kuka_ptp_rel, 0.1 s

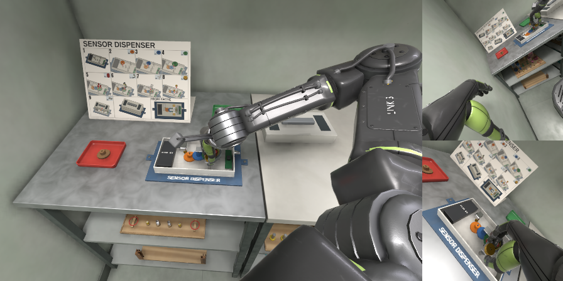R joints 107 65 -123 134 45 -76 101, 410 -276 877, 0 0 -100, 92 -39 0, 27, tips 14 26 125, 24 68 125, 6 68 125, -10 43 56, -22 41 50. L joints -19 69 71 122 107 -106 -7, 267 415 1075, 0 0 -100, -85 53 0, 96, tips 15 12 123, 21 -106 124, 4 -106 125, -13 -107 122, -28 -104 102. Torso joints 370. Base. Head -36 45. Camera 85 -47 1342, 57 -41 -71, -59 -81 0

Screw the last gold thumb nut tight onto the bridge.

R: PTP_REL {A1 0.78, A2 3.64, A3 -0.40, A4 -1.03, A5 2.23, A6 7.59, A7 -12.94}
R: GRIP(28.2)
